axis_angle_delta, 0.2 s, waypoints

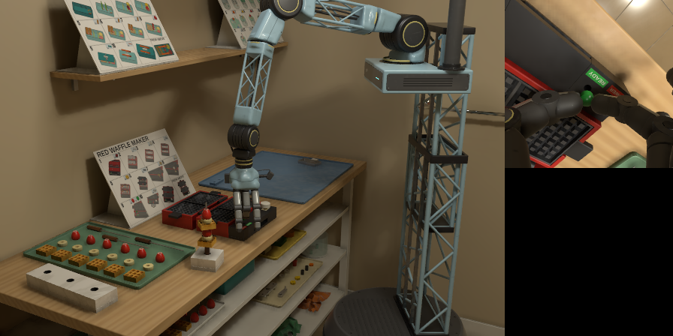R 641 329 75, 0 0 -100, -15 99 0, 8, tips 0 -19 158, 30 94 176, 0 12 161, -30 94 176. Camera 612 2224 825, 0 -96 -29, -100 0 0

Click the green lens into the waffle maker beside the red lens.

position: 0.0 0.1 -0.6; rotation: -1.00 0.02 0.02 0.5; gripper: 0.0; thumb: 0.0 1.1 -0.7; index: 0.0 0.0 0.0; middle: 0.0 -1.8 -1.1; ring: 0.0 0.1 0.0
